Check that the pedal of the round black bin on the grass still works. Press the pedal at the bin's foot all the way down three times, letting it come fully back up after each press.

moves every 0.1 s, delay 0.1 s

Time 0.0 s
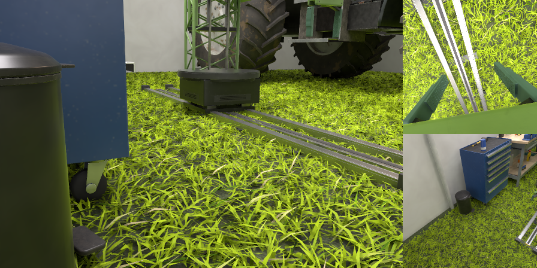C513 R604492560500600500408500460104e584334624

hold
B501500499
B505500497
B510500493
B515500489
B520501486
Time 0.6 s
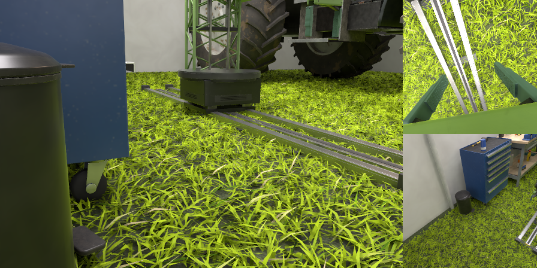C513 R601492556500600500408500461104e583334621

B525501483
B529501479
B534502476
B539503473
B543504470
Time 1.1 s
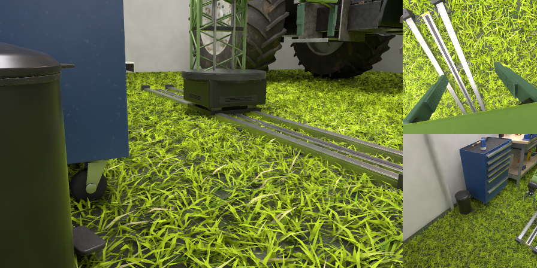C513 R590492538500600500405500468104e577334605

B547505467
B551506465
B555509463
B558511461
B561513459
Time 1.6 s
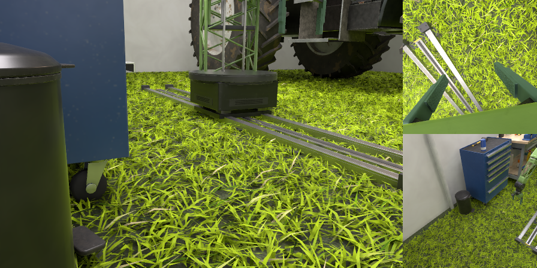C513 R569492508500600500402500481104e565334577

B564516456
B566519455
B567522454
B568524454
B568527453
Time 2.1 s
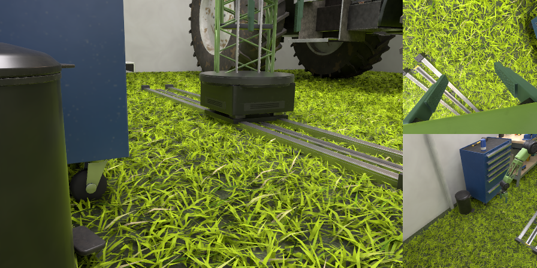C513 R543492475500600500400500497104e551334544

B568530452
B567532452
B566535452
B564537453
B561539454
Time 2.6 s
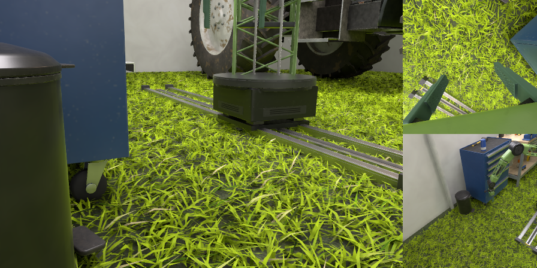C513 R515492445500600500401500515104e535334512

B558540455
B555540455
B552540456
B548540459
B544540461
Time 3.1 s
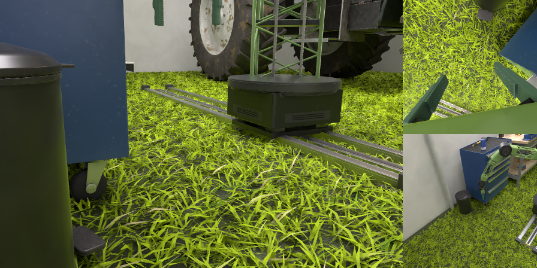C513 R491492426500600500405500532104e521334488

B540539463
B537537465
B533534467
B529532470
B525530473
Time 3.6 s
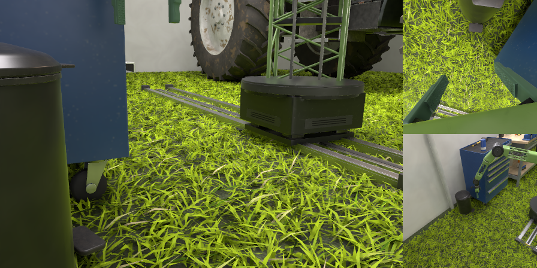C513 R474492416500600500410500544104e511334473

B521527476
B518523479
B515519483
B511516486
B508512489
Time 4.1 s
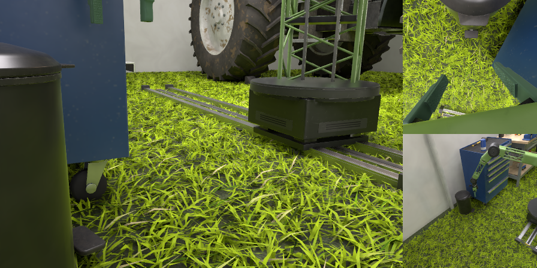C513 R465492412500600500414500551104e506334465

B506508493
B503504497
hold
hold
R499512496498501501460
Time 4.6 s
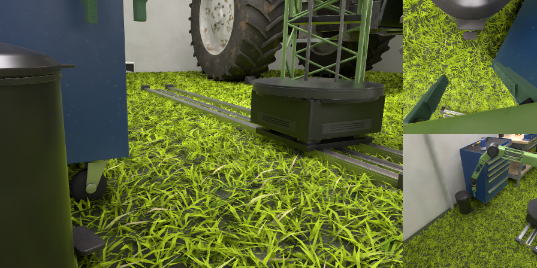C513 R463492412500600500415500553104e504334463

R498526492496502502460
R496540490495502503460
R495544488493503504460
R495549488492504504460
R495549489492504504460
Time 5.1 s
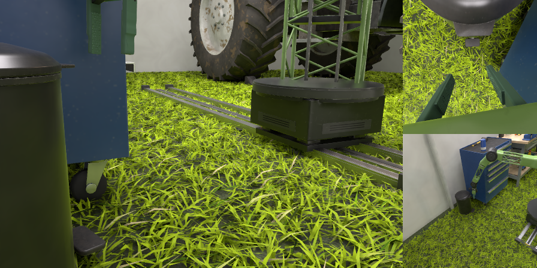C513 R461509407495600491417501556062e503346461

R494549491492504505460
R493549492492504506460
R493549492492504506500
R493550493492504506500
R493550495492505507500
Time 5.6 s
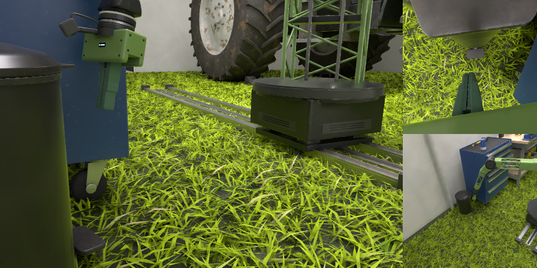C513 R458536402485597479422502562000e501370458

R493549496492505508500
R492549497492505508500
R492549498491505508500
R491548499491505509500
R489546499491505510500
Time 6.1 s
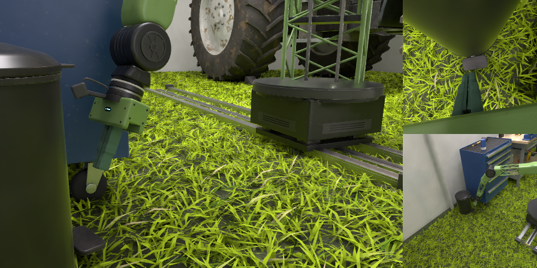C513 R454563401470589467427501569000e501397457

R489540498492505509500
R490532497492504508500
R491520496494503506500
R494512497496502504500
R497504497
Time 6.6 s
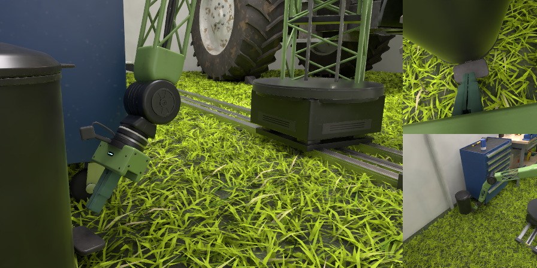C513 R448580399456580459433500574000e504421460

hold
hold
hold
R495506495
R492512490
R493515492
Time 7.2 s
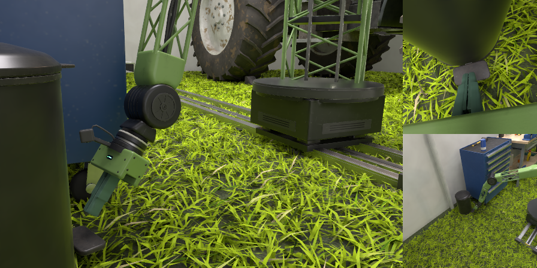C513 R447581398455579459433500574000e504425461

R495512494
R498512497
R499510499
R499507500
R500508501
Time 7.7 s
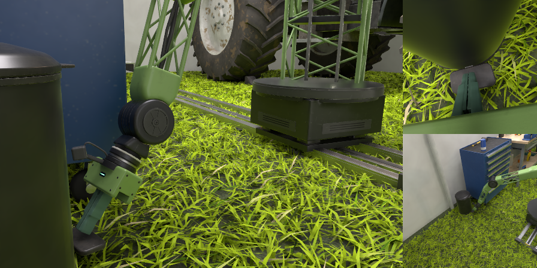C513 R445588395455579459433500574000e506435463

R501509500
R501513500
R501516500
R500518500
R500517500
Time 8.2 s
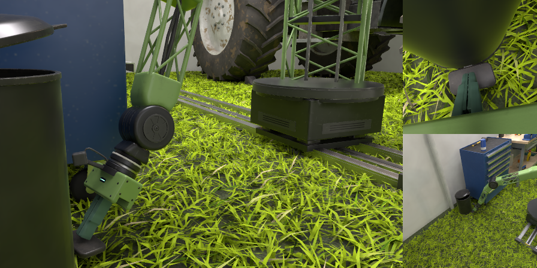C513 R445591395454579458433500574000e507439464

R500515500
R501512500
R501510500
hold
R501506500
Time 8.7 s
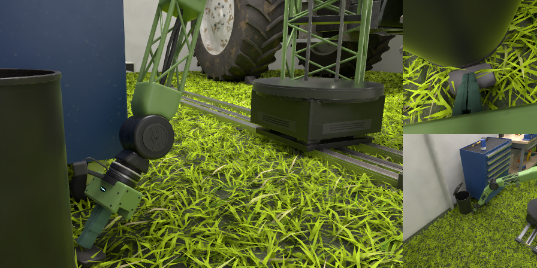C513 R445595395454579458433500574000e508444465

R501506501
R501506501
R501506501
hold
R501507500
hold
R501508501
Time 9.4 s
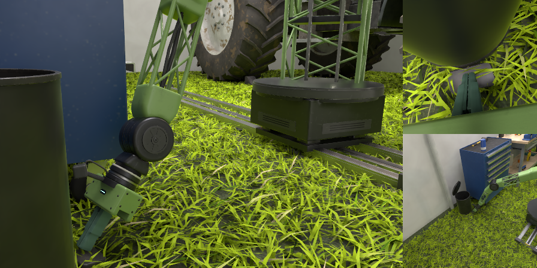C513 R445596395454579458433500574000e508446466

hold
hold
R501503501
R501497501
R501490501
R500484500
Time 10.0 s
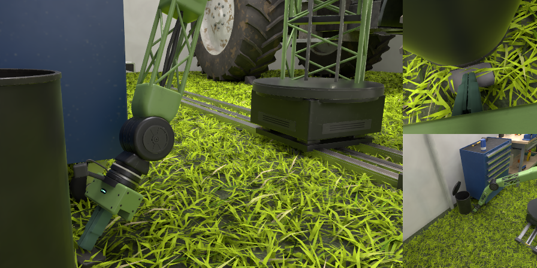C513 R445595396455579458433500574000e508445465

R500484499
R500486500
R500488500
R500489500
R500492500
